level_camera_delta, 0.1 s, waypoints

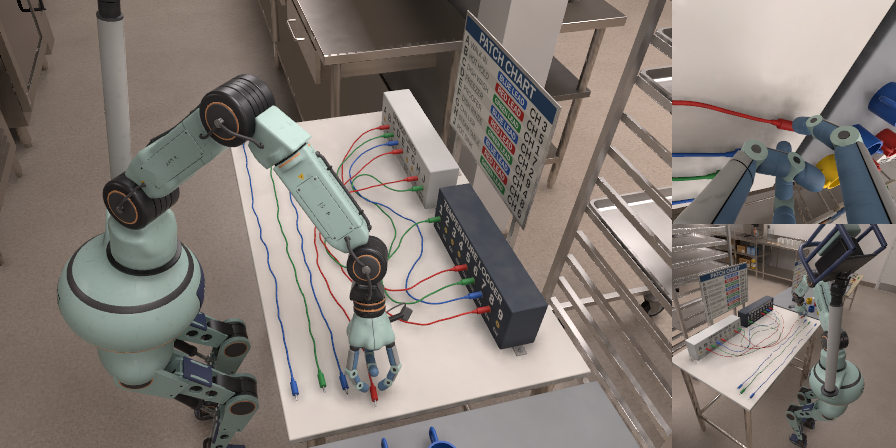R 74 1010 635, 6 91 -42, 10 -43 -90, 29, tips 0 28 103, 17 9 147, -17 10 147. Base. Camera 1037, 0 68 73, 100 0 0

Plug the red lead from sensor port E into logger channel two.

R500503500500501500501t500500500i500500500m500500500 B500500500
